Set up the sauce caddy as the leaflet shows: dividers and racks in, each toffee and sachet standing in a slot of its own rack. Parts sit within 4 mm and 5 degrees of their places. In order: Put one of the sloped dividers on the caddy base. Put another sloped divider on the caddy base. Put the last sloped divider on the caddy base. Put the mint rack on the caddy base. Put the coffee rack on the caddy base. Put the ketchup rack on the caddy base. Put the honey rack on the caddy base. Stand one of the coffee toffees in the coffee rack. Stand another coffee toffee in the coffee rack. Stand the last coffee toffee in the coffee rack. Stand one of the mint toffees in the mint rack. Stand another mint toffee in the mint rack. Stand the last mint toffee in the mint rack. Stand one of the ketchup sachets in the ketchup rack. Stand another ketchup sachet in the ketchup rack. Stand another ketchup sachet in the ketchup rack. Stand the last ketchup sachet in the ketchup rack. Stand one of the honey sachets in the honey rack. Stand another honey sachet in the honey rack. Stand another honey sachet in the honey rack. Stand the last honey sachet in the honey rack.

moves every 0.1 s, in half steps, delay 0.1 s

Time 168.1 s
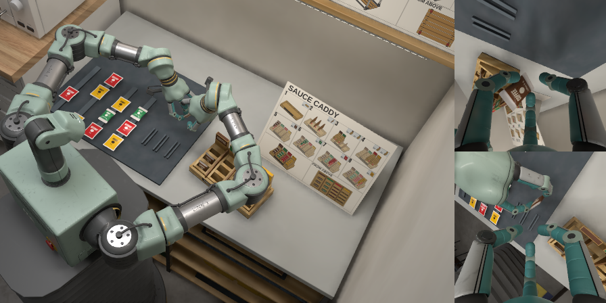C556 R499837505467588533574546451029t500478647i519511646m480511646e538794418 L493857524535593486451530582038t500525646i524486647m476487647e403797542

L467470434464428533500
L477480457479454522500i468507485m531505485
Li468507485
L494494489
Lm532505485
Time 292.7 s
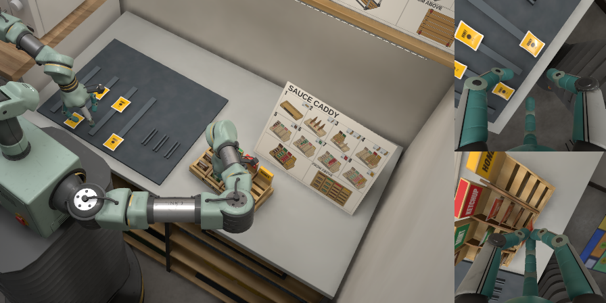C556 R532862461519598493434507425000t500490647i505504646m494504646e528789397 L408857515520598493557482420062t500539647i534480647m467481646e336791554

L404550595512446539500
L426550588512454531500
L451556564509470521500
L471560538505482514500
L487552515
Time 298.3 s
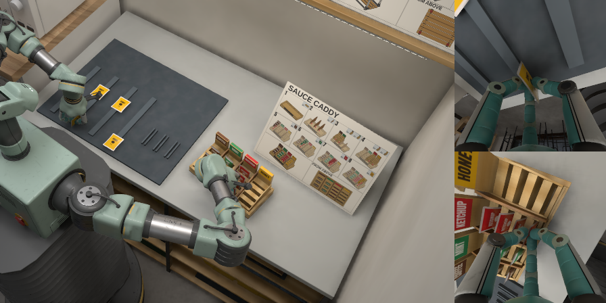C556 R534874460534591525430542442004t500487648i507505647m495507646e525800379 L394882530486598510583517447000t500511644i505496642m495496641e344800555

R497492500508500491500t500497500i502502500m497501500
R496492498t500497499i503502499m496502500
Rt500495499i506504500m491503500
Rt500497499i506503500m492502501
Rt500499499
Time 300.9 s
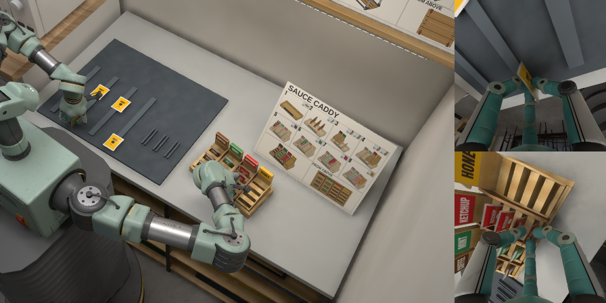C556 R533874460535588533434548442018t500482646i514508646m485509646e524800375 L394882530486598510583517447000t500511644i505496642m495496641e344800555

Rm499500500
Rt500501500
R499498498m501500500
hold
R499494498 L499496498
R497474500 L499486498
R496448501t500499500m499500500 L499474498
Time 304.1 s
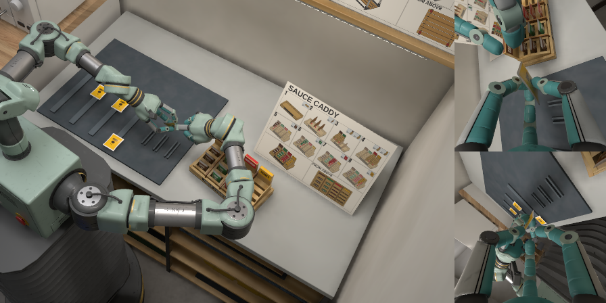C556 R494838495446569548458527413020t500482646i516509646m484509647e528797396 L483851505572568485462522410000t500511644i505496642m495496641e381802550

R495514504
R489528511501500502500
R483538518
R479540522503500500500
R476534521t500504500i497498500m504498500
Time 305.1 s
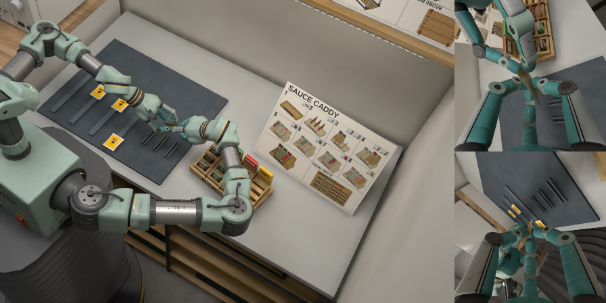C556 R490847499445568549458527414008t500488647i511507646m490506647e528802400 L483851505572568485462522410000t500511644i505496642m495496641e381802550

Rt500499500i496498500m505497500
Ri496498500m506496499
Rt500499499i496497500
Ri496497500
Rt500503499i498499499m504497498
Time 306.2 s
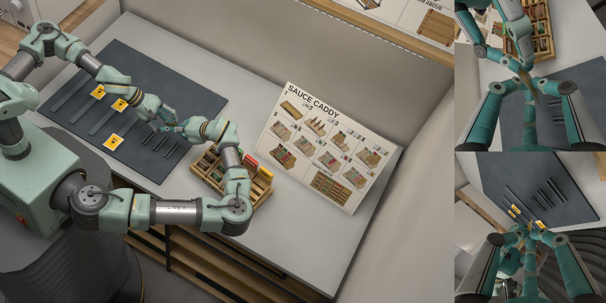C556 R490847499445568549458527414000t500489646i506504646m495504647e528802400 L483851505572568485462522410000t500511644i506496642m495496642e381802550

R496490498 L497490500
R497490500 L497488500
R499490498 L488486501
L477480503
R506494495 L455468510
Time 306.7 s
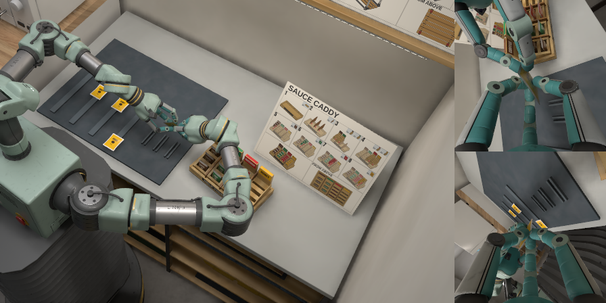C556 R490846499445568549458527414000t500490646i506504646m495504647e528801400 L483849505572568485462522410004t500513645i507495642m493495642e380801550

R514494489499502498500 L435456515t500498499
R530492477495504494500 L424444516m501501499
R545492460489508489500 L422442517494496502500t500503499i503498500m497498500
R567494433480512477500 L426456522479480509500t500515502i514491503m486492503
R587496410471518466500 L434474529462462517500t500524502i523487504m477487504
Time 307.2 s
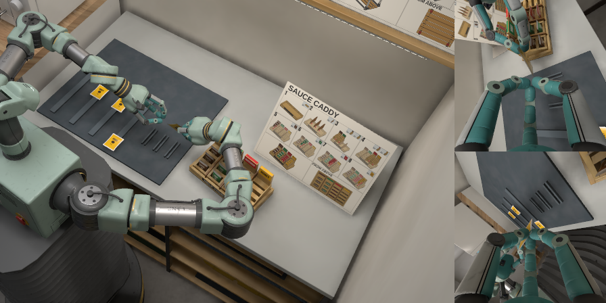C556 R495845495449571548456526414000t500489646i506504646m495504647e528799395 L471841509572568485463520410006t500514644i509495642m492495642e367794554

R604498392465524459500 L440498537443440524500t500522502i522487504m478488504e446506509
R612498383462528454500 L445516543430426531500m485491502
R617500379459530451500 L446526547424414533500i508496500m492495501
R621500381461530449500 L447530549423408534500
R626500395462530448500e491466462 L448530550424404533500i502499500
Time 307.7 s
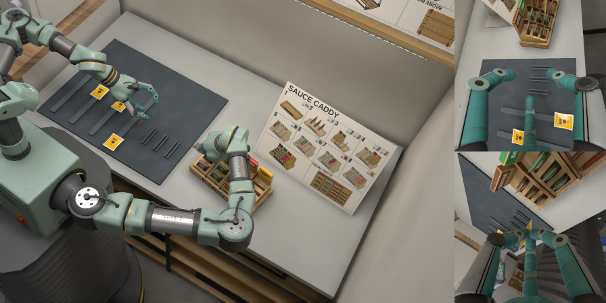C556 R517846473478591534449519416000t500489646i506504646m495504647e526791381 L460842517565575487504479402059t500538647i532481646m468481646e357797555

R631500414464530447500e495470484 L448532550426402535500
R638500449466530446500 L447532549429400535500
R641502479468530449500 L448532550433396534500
R626508503473526455500 L448534550434394533500
R605518512479520463500 L448534550437392533500
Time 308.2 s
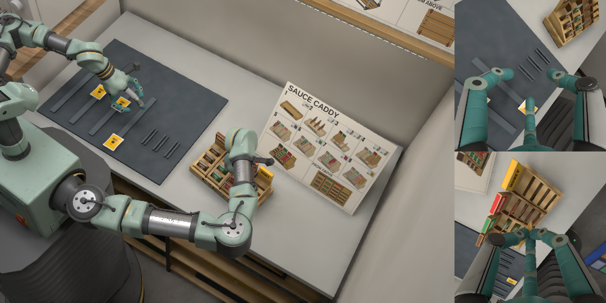C556 R544847460515598513439520423000t500490646i506504646m495504647e526786383 L450848527554583488567449447061t500539647i534481647m467480646e351803555

R570534512485514474500 L448534550442392532500
R538548506 L447530549444390533500
R514544502 L447532549448388530500
R503530500499500496500 L448530548450386531500
R500514500 L447532549453384531500
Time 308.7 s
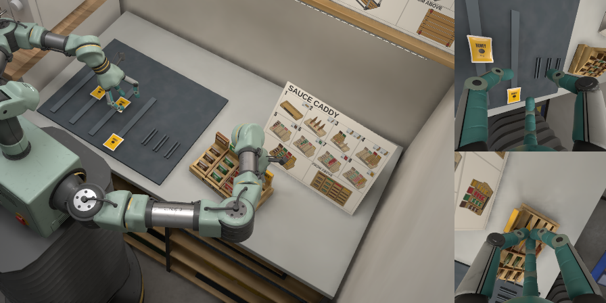C556 R556855461528596503435521427000t500490646i506504646m495504647e527788390 L441856537542590490588461527061t500539647i534481647m467480646e346808555

L448532550456384531500
R497500500 L448532550460382531500
L450534549464380528500
L450532549466380529500
L450534549469378529500
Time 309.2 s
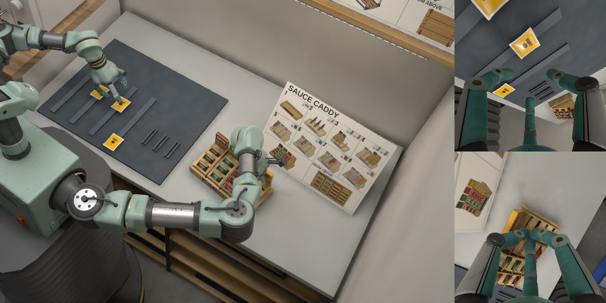C556 R556856461529596503436522427000t500490646i506504646m495504647e527788390 L431862547530595492544493590061t500539647i534481647m467480646e342811554

L448532550474378528500
L448532550478376527500
L448532548481376527500
L448532548484376525500
L451532545488382524500
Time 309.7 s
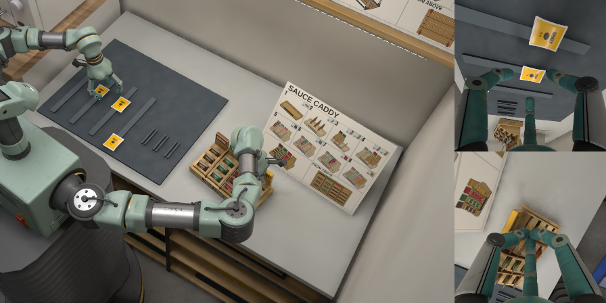C556 R556856461529596503436522427000t500490646i506504646m495504647e527788390 L421869557516599495463511592061t500539647i534481647m467480646e341815553

L456528541492394522500
L468520530495420516500
L479512519496448511500
hold
hold
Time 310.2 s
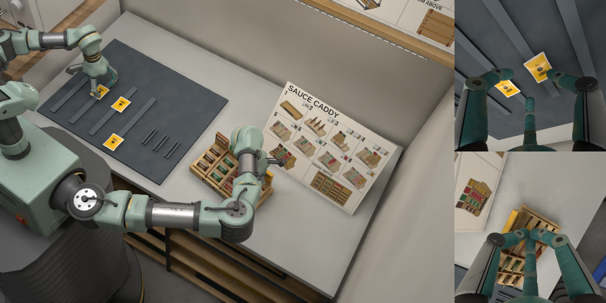C556 R556856461529596503436522427000t500490646i506504646m495504647e527788390 L414874564506600496417507555061t500539647i534481647m467480646e341817552

hold
L497498500
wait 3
R498498501 L499508498
R498502501497502500500 L503520498
R500508503 L505536496
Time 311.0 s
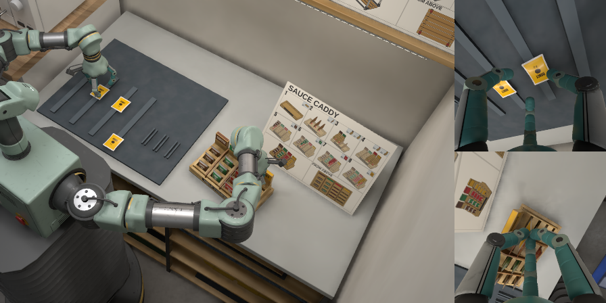C556 R556856461529596503436522427000t500490646i506504646m495504647e527788390 L414876564506600496416507553061t500539647i534481647m467480646e341818552

R500514503494502499500 L508546497
R498520501 L506546498
R497526500 L503538498502500499500
R496524501 L502524499
R494522502 Lt500496500i496502500m503502500
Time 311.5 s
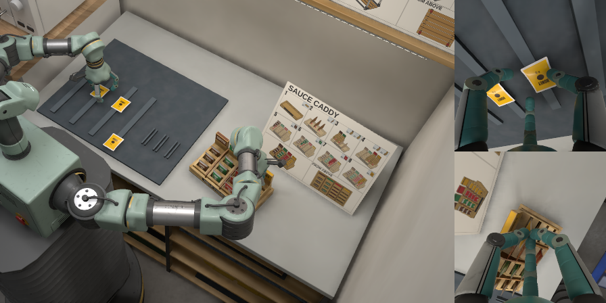C556 R556861461529596500435520427000t500490646i506504646m495504647e528790392 L415884564506600496416507553061t500539647i534481647m467480646e343822551

R496516501506498505500 L496502501t500495500m504503500
R499512498513498510500 L491500505499500498500t500491500i493504500m507505500
R507514492521496517500 L486498505t500497499i497502499m503502499
R513518487529498518500 L485498507498500497500t500490498i489507497m511506497
R514520489535502503500 L483496508497500492500t500483494i480512492m519511492
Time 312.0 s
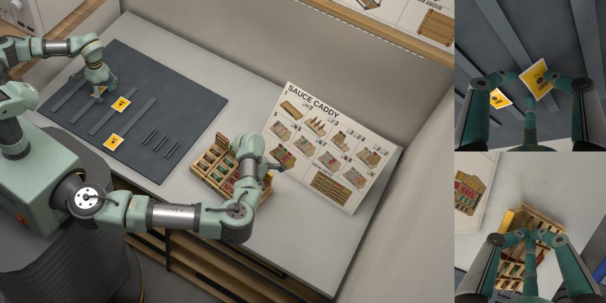C556 R557864461523597509435522428000t500489646i506504646m495504647e527793388 L414884565507600496416508553046t500532646i527485646m474485646e341823551

R510520490539508485500m516490489 L482494509493500488500t500483494i479512491m520512491
R504518495541514471500 L479492509492500486500t500484494i482510491m518510491
R500516497540516467500 L479492509493500488500t500496499i496502499m504502499
R498512501532512473500 L482490509495500491500t500499502i503499504m498499504
Rt500513493 L486492508t500499502i502499504m498499504
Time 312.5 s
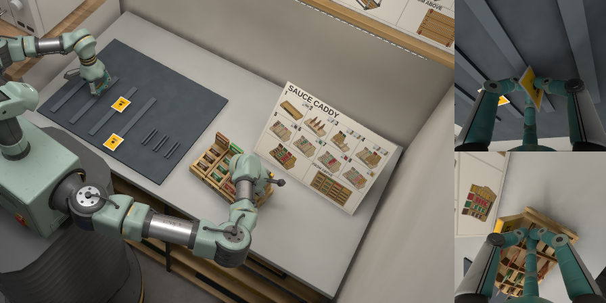C556 R559868460538588530435548441001t500488647i506503646m496506647e525799375 L411883567514599492417516553007t500516642i508495639m492495639e335823550

R500504503511502491500 L489492506t500497500i499501501m501501501
L489492506t500494499i494503498m506503498
Lt500502504i506496505m494497505
Lt500506504i509495506m492496506
Lt500498499i499501500m501501500
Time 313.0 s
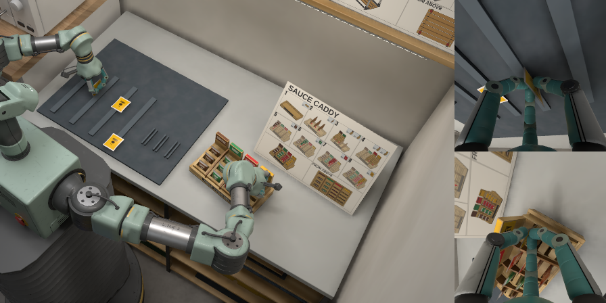C556 R559868461541585533436553444002t500487648i507503646m496506647e524799374 L409882568515598491417517553013t500516646i512493645m488493645e334823550

Lt500484492i482511489m517510489
Lt500477488i474515481m526515481
Rm514488490 Lt500507503i503499504m493496504
Li504499505
hold
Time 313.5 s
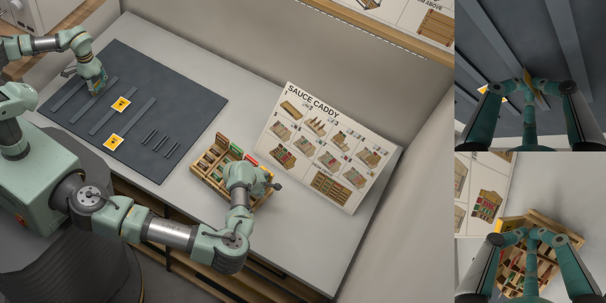C556 R559868461541585533436553444002t500487648i507503646m496506647e524799374 L409882568515598491417517553008t500515645i508495645m490494644e334823550

R499498498 Li499501502
Li497502501
Li496503500
R498498501t500515492m513487490 Li495503499
Lt500491497i489507493m511507495
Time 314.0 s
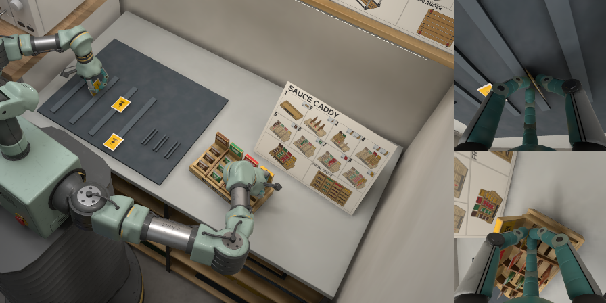C556 R559868461541585533436553444002t500487648i507503646m496506647e524799373 L409882568515598491417517553013t500519646i507496647m486491646e334823550

Lt500482492i480511484m521513487
Lt500477487i476514477m527516480
Lt500481489i478513480m523513483
R501500504 Lt500481489i477514480
R502502506 L499498498497500500500
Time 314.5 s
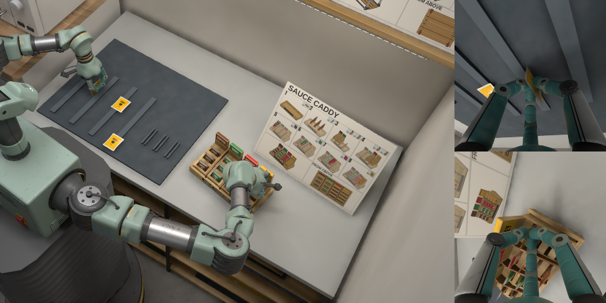C556 R559868461541585533436553444002t500487648i507503646m496506647e524799373 L409882568515598491417517553000t500513644i501499644m492496643e334823550

hold
L500498500
L500498500500500500500
hold
Rm512487491
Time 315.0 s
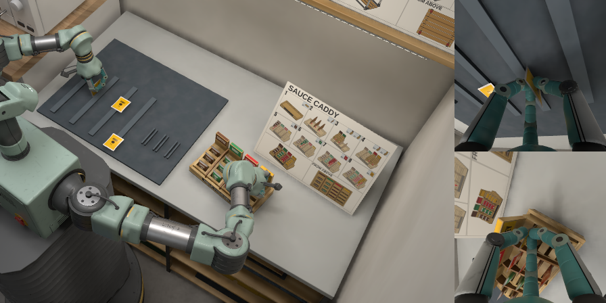C556 R559868461541585533436553444002t500487648i507503646m496505647e524799374 L409882568515598490417518553000t500513644i501499644m492496643e334823550

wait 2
R501502504
R503502508
hold
R502500506499500498500t500512494i489494493m509491494
R501498504502500496500t500505498i496498498m503496498
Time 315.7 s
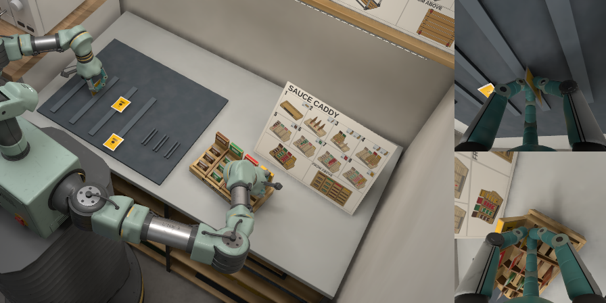C556 R559869461541585533436553444002t500486648i507503646m497506647e524799375 L409882568515598491417518553000t500513644i501499644m492496643e334823550

R500496503505500494500t500500499i501500500m499500500
R500496500507500492500t500498500i501501500m498501500
R499494498507500492500t500498499i502502500m496501500
R499492498506500495500t500497499i503502499m496501500
Rt500495499i506504500m489503500
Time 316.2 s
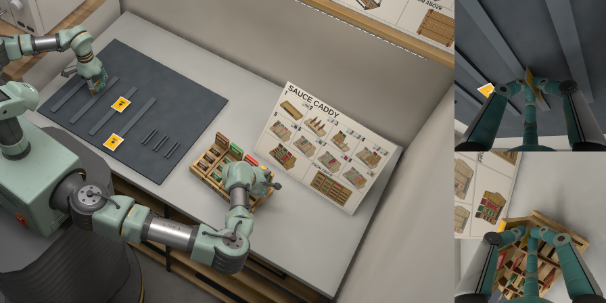C556 R559868462544582536438557446009t500483648i510504646m494508647e524800373 L409882568515598490417518552000t500513644i501499644m492496643e334823550

Rt500496499i505504501m488503500
Rt500500499i504504501m492501500
Rt500503499m497500500
Rt500503500
Rm501499500
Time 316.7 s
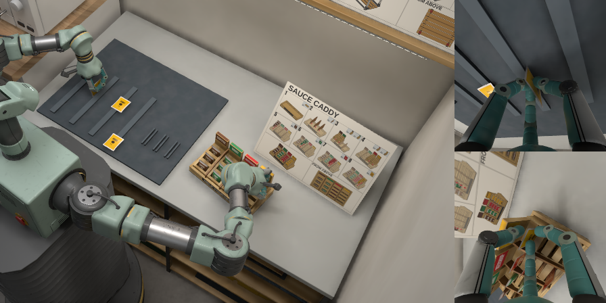C556 R560868462544582537438558446020t500482647i515509647m484509647e524800373 L409882568515598490417518553000t500513644i502499644m492496643e334823550

hold
R496498498500496500500
R496500498498488501500
R495502496498482504500
R496504495496478505500
R496502495496480505500t500506500i495497500m504498500
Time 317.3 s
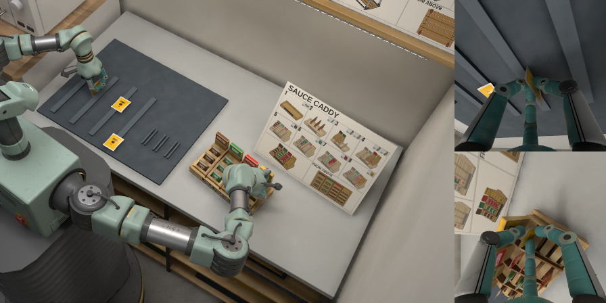C556 R559869462540583539442556441019t500482647i515509647m485509647e523800371 L409882568515598490417518553000t500513644i502499644m492496643e334823550

R498500497498488504500
Rm504497500
R497496500500500500500t500503498i495497497m504497498
R496494501500504500500t500507496i490494494m509494495
R496494501500510500500t500512493i485492490m514491491
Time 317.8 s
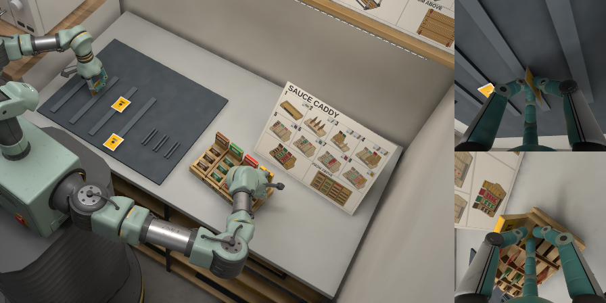C556 R559869461537584540444554438008t500487646i509506645m490507646e523800371 L409882568515598490417518553000t500513644i501499644m492496643e334823550

R496494501500514500500t500508496i494495496m507493495
R496496501502518499500t500509496i497495498m503494498
R497496500503514498500t500505498i499498499m501497499
R496494498505510496500t500499500i500501500m499500500
R496494498506504495500t500498500i501501500m498501500
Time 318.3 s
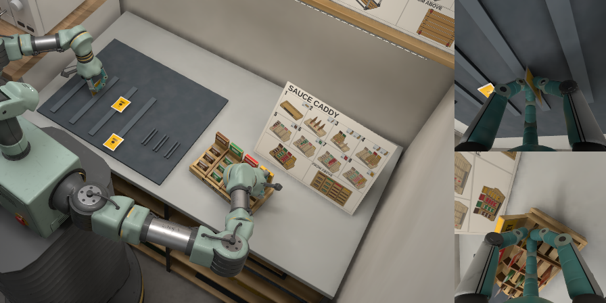C556 R558869461541583537438555444005t500487647i507505644m494507644e523800372 L409882568515598490417518553000t500513644i502499644m492496643e334823550

R496492498508502494500t500497500i502502500m497501500
R496492498508502494500t500497500i502502500m497501500
Ri503502500 L497498500
Ri504502501m496501501
Ri505501502m496500502
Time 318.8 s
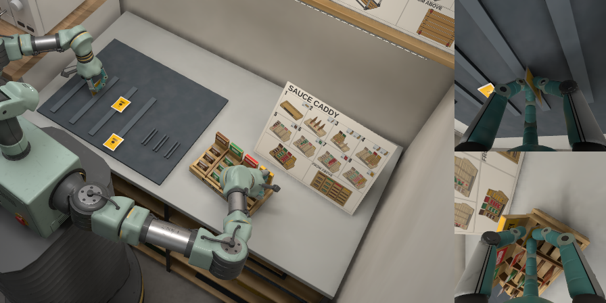C556 R558868461544580540440560447012t500483647i510508644m490508644e523800370 L409882568515598490417518553000t500513644i501499644m492496643e334823550

Ri504501502m496500502
Ri503501501m497500501
Rm498500501
hold
R499484498 L499492498
R499462498 L499482498
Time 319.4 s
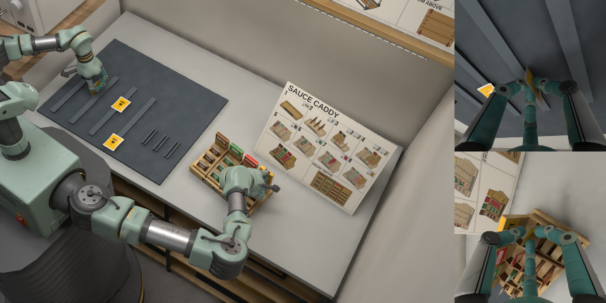C556 R558868461544580540440560447018t500483647i514509646m485509647e523800370 L409882568515598490417518553000t500513644i501499644m492496643e334823550

R491440505499498506500t500498500i502500501m499501500 L504464495502502499500
R480428513500498513500 L510446487500506497500
R457432533497498532500t500499500 L534436469504516495500
R429446555496498556500 L564436443507530489500
R405456576494496578500e523476588 L596442418511544484500e535490509
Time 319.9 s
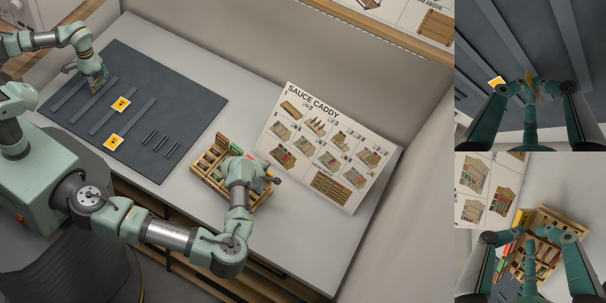C556 R553857465533586540433551446021t500482647i516509647m484509647e524797372 L414873564517598491421519558000t500513644i501499644m492496643e336819551

R389464588491496590500 L615448401513554480500e579498510
R379466596488496595500 L626450392515558481500
R375466600483498599500 L630452387517560479500
R375466600477498598500 L630452387520560480500
R375468600475496598500 L629452385520560480500
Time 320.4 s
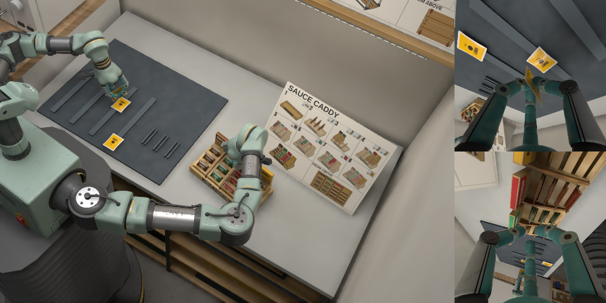C556 R530851483475591532418497443021t500482647i516509647m484509647e528795395 L438864544526596493451520585000t500513644i501499644m492496643e352818553

R373468601471494596500 L629452385520560480500
R372472599467494594500 L630450387521558478500
R373474598464492591500 L630452387523558480500
R377476595462490588500 L630452387525558480500
R392478583466490574500 L616456395524552482500
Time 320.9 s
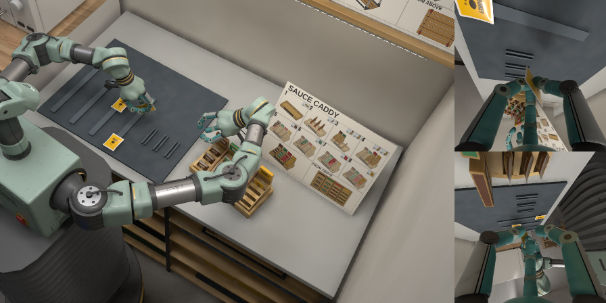C556 R506846502423563512441438448021t500482647i516509647m484509647e523800430 L463855522536593494490510599000t500513644i501499644m492496643e377814549

R417482562474492555500 L595464414521544484500
R444484538484496535500 L565472440514530489500
hold
L515490483
R490496500
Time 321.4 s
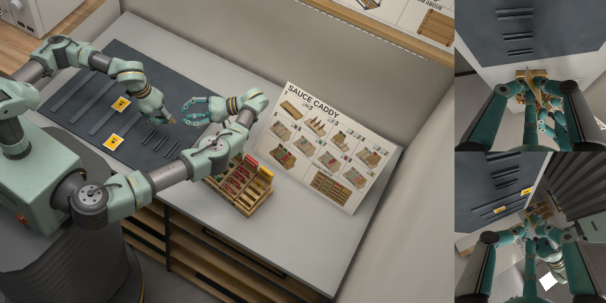C556 R495843511409542503461420454021t500482647i516509647m484509647e514805448 L476850510541591495511501599000t500513644i502499644m492496643e391811544

hold
hold
hold
R489506493502500499500
R481514492503502498500
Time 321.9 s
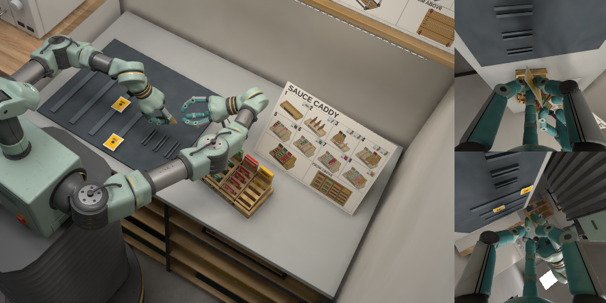C556 R495843511409542503462420454021t500482647i516509647m484509647e513806449 L477850510542591495511501599000t500513644i501499644m492496643e391811544

R468526492505506496500
R457532493506506495500
R452530494505506496500
R455522497t500504500i495498500m504497500
R466514499t500505500m505497500
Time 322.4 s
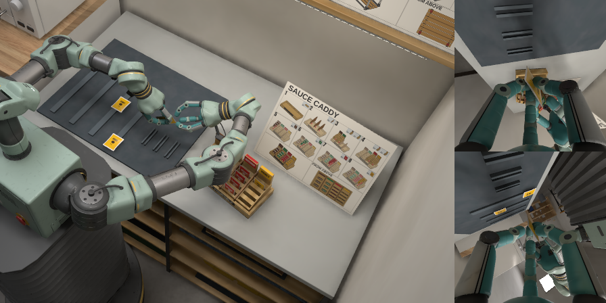C556 R489849510410544506459422453020t500482647i516509647m484509647e517809442 L477850510542591495511501599000t500513644i502499644m492496643e391811544

Rt500505500i495497500
Rt500505500i495497500m505497500
Rt500505500i495497500m505497500
Rt500505500i494497500m505497500
Rt500501500i498499499m506497499
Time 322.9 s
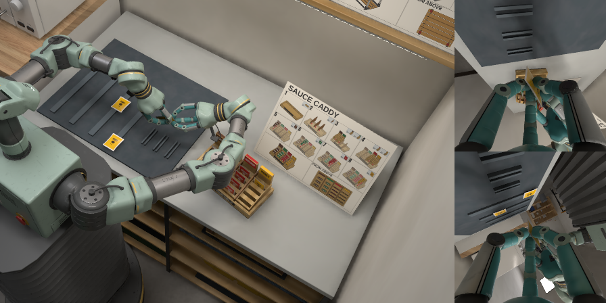C556 R486850511410544507458422453006t500489647i510505648m490505648e517811440 L477850510541591495511501599000t500513644i502499644m492496643e391811544

Rt500503499i495497497m505498498
Rt500507496i489494493m509496494
Rt500512493i484490489m514493490
Rt500512493i483489488m514494490 Lt500486492i482511485m517509488
R496494498i483489489m514495492 L497494500t500495498i494504496m506503497
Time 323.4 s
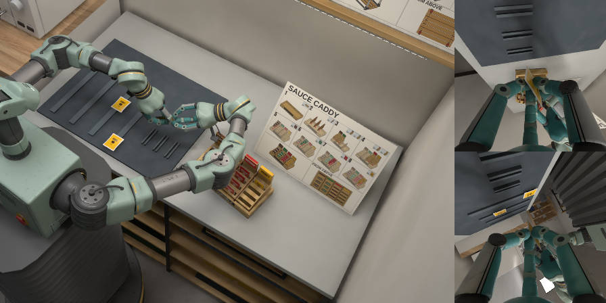C556 R486851511410544507458422453000t500492646i508505647m494502646e517811440 L477850510542591495511501599000t500513644i502498644m492496644e391811544

R496492498m514494491 L497492500t500501500i501500500m499500500
R496490498 L497490500t500502500i502499500m498499500
R496488498 L494488499m500500499
L490482500
R499494498 L482474499
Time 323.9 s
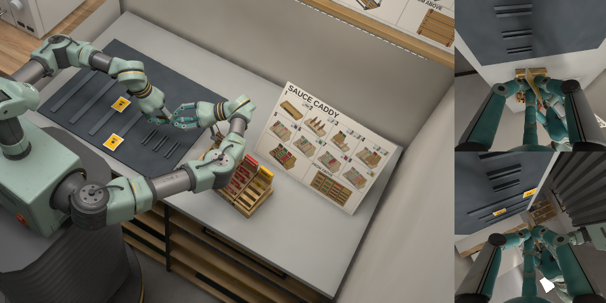C556 R486849511410544507458422453000t500492646i508505647m493502646e517810440 L477849510542591495511501599005t500515645i504497645m490495644e391810544

R505498496 L468454502
R515500493504498499500 L455436504
R529498482517492492500 L448420505502502499500
R547498469535484483500 L445422504503508500500t500505501i508495501m496498501
R565496450558472470500 L441448502512526506500t500515501i519489501m487492502
